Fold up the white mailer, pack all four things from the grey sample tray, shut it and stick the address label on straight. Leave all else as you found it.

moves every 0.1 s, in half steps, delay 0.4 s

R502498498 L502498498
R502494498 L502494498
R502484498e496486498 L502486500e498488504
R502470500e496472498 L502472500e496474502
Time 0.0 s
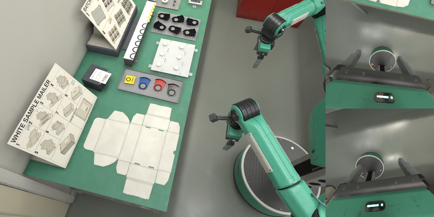C561 R622723447500600500524500597110e699682497 L570718339500600500523500597110e613677258

R502458500e496460500 L504458498e496462502
R504450498e496454498 L504450498e498456502
R502442498e496450497 L502444498e499452506
R502444498e496452497 L502444498e499454506
R502456498e496458498 L502454498e497460504
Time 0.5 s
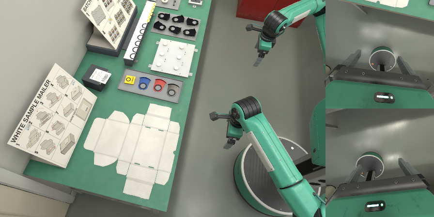C561 R622718447501600500524500597110e699677497 L570713339500600499523500597110e613672258

R502460498e496460498 L502458500e496460502
R502458500e496458498 L502458500e496460502
R502456500e496458498 L502456498e498458502
R502456498e496458498 L502458498e498460502
R502454498e496458498 L502456498e497460504
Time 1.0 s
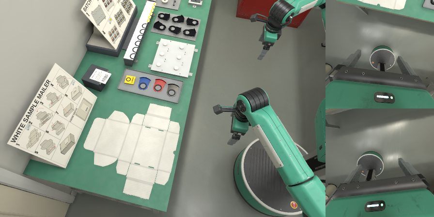C561 R622705447501600500524500597110e699665496 L570700339500600499523501597110e613660258

R502454498e496456498 L502456498e497460504
R502456498e496456498 L502454498e497458504
R504458498e496458498 L502456498e496458502
R504462498e496460500 L502462500e496460502
R502470500e496464500 L502472500e496466500
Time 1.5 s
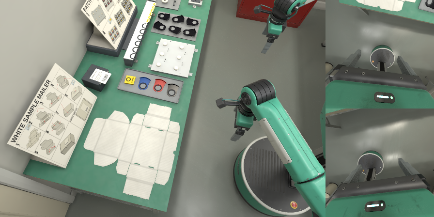C561 R622694447501600500524500597110e699654496 L570689339500600499523501597110e613649258

R502484500e496478500 L502484498e496482500
hold
R502498498
hold
hold
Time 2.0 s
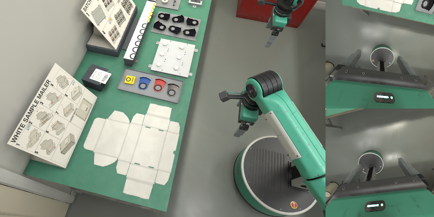C561 R622686447501600500524500597110e699645497 L570680339500600500523500597110e613640258

hold
B502501500
B507503501
B515506503
B522510504
B529513505
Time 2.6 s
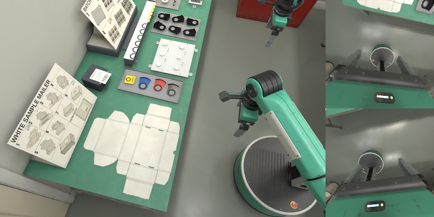C561 R622686447501600500524500597110e699645497 L570680339500600499523500597110e612640258

B535516506
B541518507
B546521508
B550523509
L502500498 B554524510
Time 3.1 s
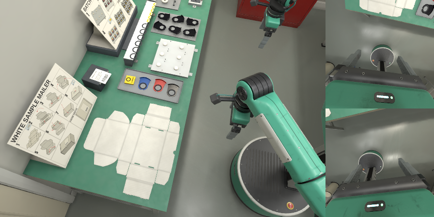C561 R609686444501600500523500597110e684645494 L559681335500600499522501597110e601640254

B558526510
B560527510
B560527510
B560527511
B560527511
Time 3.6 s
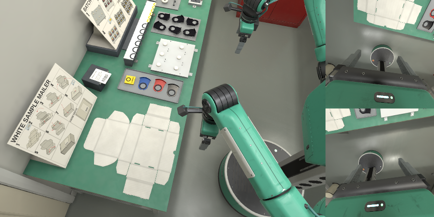C561 R583686436500600500520500598110e658645488 L536680326500600499519501598110e581640246

B559527510
B557526510
B554524509
B550522509
B545520508
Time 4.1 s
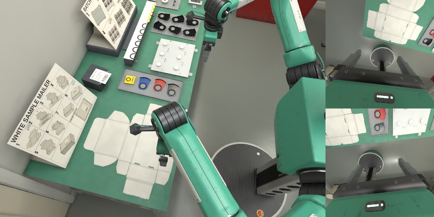C561 R542686423501600500516500599110e612645477 L500680311500600499515500599110e546640232

B540518507
B535516506
B529513505
B522509504
B514506502
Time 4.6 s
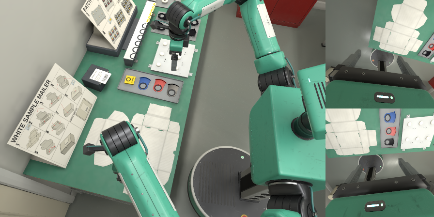C561 R514686412501600500513500599110e586645470 L474681299500600500512500599110e526640223

B507503501
hold
hold
hold
hold
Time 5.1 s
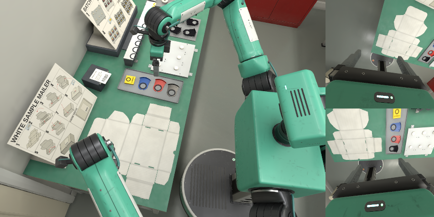C561 R497686406501600500511500599110e569645465 L460681292500600500511500599110e513640217

hold
hold
hold
hold
R502500498
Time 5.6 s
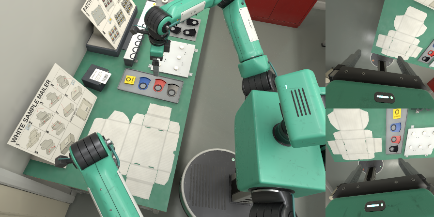C561 R498686406501600500511500599110e568645465 L460681293500600499511501599110e513640217

R499502492496502500500
R498506482492508499500
R496508470486512498500
R495512460481516496500e485500494
R494516450475522493500e483500492
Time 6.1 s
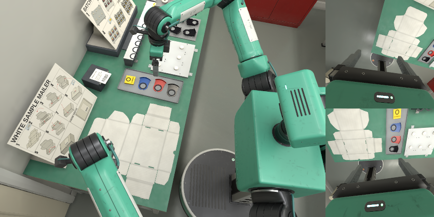C561 R498686406501600500511500599110e568645465 L460680292500600499511501599110e513640217

R491516439471528489500e481502492
R487516429466534488500e477508493 L502500498
R482514422462540484500e475510493
R480510416457546479500e473512493
R475506410454554473500e471512491
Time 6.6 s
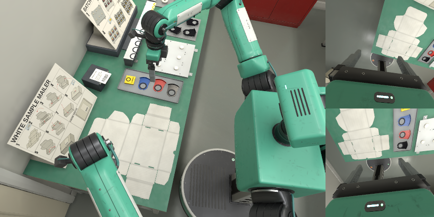C561 R496689398503599486523513596110e566645464 L460680293500600499511501599110e513640217

R467500409451560466500e469514490
R457494411449568458500e467518490
R445492414446574450500e465522490
R432490422445578442500e465524490
R417492433444584434500e462526488
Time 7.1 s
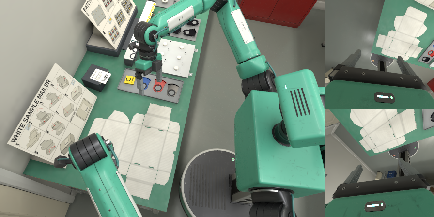C561 R489693376505585448565537566110e559648462 L460681292500600499511501599110e513640217

R403498449443588426500e462526486
R391508469442590418500e460532487
R380522490439594415500e460536487
R375538513439596413500
R375548533439596415500
